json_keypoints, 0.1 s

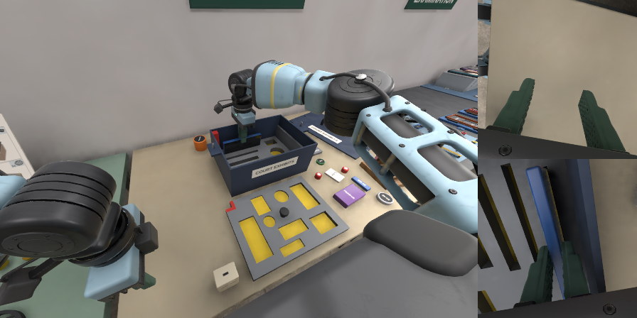R 667 -248 933, -1 0 -100, 100 -1 -1, 11. L 339 94 954, 0 0 -100, 100 1 0, 49. Base. Head -23 43. Camera 194 -32 1306, 67 -29 -68, -39 -92 0
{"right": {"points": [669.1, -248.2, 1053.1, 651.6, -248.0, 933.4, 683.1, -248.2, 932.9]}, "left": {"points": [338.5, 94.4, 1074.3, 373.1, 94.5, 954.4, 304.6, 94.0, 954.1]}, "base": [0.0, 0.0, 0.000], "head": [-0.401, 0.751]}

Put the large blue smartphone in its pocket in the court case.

{"right": {"points": [669.2, -248.3, 1049.1, 646.6, -247.9, 929.5, 688.1, -248.3, 928.8]}, "left": {"points": [338.3, 94.4, 1074.3, 372.9, 94.5, 954.4, 304.4, 94.0, 954.2]}, "head": [-0.398, 0.750]}
